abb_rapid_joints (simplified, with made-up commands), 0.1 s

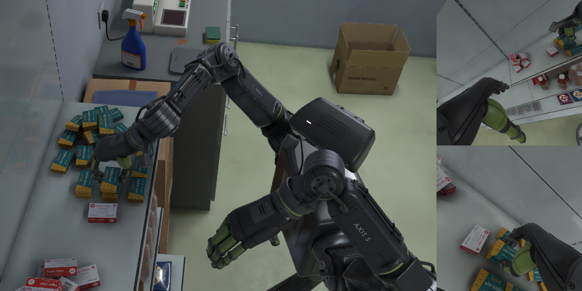R joints 139 16 -113 78 98 -80 72, 550 -72 1300, 8 -1 -100, 96 -26 8, 32, tips 15 22 125, 24 69 126, 7 69 125, -10 42 56, -22 42 51. L joints 0 138 55 82 125 -100 31, 328 275 1469, 0 0 -100, -100 0 0, 96, tips 15 12 123, 21 -106 124, 4 -106 125, -13 -107 122, -28 -104 102. Torso joints 460. Base. Camera 559 797 2302, -21 -67 -72, -97 22 8
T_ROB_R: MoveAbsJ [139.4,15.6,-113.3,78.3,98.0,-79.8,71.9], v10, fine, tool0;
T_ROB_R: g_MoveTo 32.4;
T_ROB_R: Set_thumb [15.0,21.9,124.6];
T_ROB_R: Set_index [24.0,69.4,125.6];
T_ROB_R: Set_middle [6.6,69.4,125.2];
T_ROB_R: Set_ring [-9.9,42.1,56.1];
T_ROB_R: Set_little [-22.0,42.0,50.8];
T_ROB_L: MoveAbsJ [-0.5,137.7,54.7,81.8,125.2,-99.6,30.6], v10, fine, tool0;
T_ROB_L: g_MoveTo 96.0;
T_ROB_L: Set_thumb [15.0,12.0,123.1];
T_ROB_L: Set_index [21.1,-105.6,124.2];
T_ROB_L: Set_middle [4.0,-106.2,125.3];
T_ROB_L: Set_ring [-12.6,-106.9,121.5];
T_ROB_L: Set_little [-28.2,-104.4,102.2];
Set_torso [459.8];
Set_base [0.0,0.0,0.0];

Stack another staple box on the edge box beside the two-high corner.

T_ROB_R: MoveAbsJ [138.4,17.2,-113.0,80.3,97.6,-78.1,73.4], v80, fine, tool0;
T_ROB_R: g_MoveTo 17.5;
T_ROB_R: Set_thumb [16.1,32.7,122.6];
T_ROB_R: Set_index [23.1,65.2,124.6];
T_ROB_R: Set_middle [6.2,64.2,124.1];
T_ROB_R: Set_ring [-10.7,42.8,55.4];
T_ROB_R: Set_little [-21.4,41.2,51.3];
T_ROB_L: MoveAbsJ [-0.5,137.7,54.7,81.7,125.3,-99.6,30.6], v10, fine, tool0;
